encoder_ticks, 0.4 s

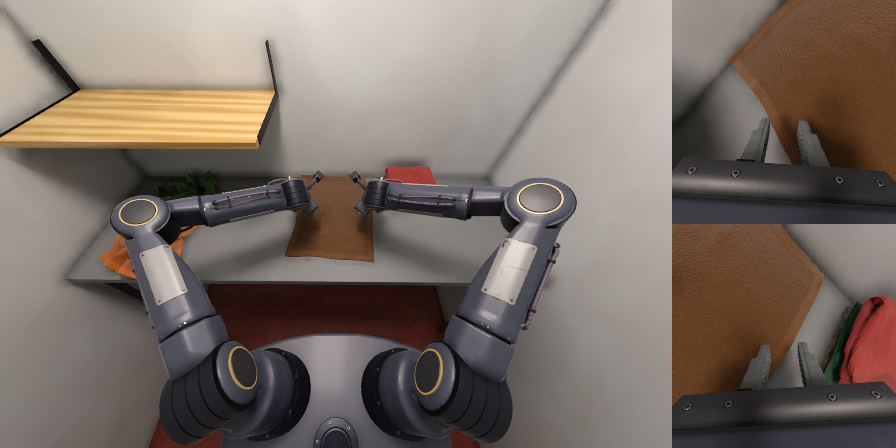R joints 21 55 51 100 -108 56 34, 610 -116 874, 63 -2 -78, 55 -70 46, 32. L joints 27 63 63 99 -113 65 28, 612 109 875, 63 0 -78, -57 -68 -46, 32. Torso joints 461. Base. Head 0 52. Camera 49 0 1468, 61 0 -79, 0 -100 0
2290,2673,2625,3186,822,2681,2434,32,2358,2770,2767,3179,758,2784,2365,32,461,0,0,2048,2048,2640

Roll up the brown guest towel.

2330,2616,2668,3302,927,2665,2310,32,2422,2718,2810,3292,878,2764,2200,32,461,0,0,2048,2049,2639
